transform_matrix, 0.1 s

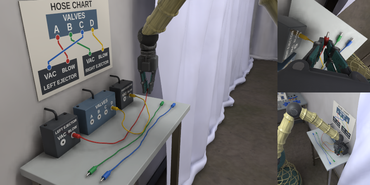R 703 -387 988, 1 0 -100, -99 -17 -1, 12. Camera 305 540 1384, 40 -83 -38, -91 -42 -2
matrix: 0.171 -0.985 0.010 0.703 -0.985 -0.171 0.001 -0.387 0.001 -0.010 -1.000 0.988; gripper: 0.012

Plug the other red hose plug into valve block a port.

matrix: 0.323 -0.946 0.010 0.706 -0.946 -0.323 0.003 -0.352 0.001 -0.010 -1.000 1.015; gripper: 0.000
